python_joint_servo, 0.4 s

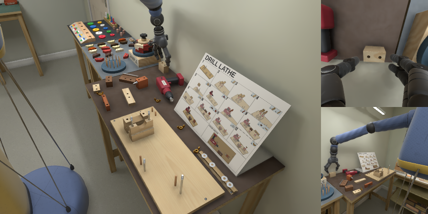R joints 86 7 -119 61 -56 1 61, 959 5 80, 17 -1 -99, 5 100 0, 82, tips 0 -53 176, 15 52 178, -15 52 178. Torso joints 937. Base. Camera 244 -1098 749, 41 66 -63, 85 -53 0
arm.servo_j([1.495, 0.115, -2.084, 1.059, -0.986, 0.022, 1.072])
arm.gripper.move(0.082)
arm.move_thumb(0.000, -0.053, 0.176)
arm.move_index(0.015, 0.052, 0.178)
arm.move_middle(-0.015, 0.052, 0.178)
torso.move(0.937)
base.move(0.000, 0.000, 0.000)

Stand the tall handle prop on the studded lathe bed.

arm.servo_j([1.462, 0.094, -2.117, 1.017, -0.953, 0.022, 1.067])
arm.gripper.move(0.083)
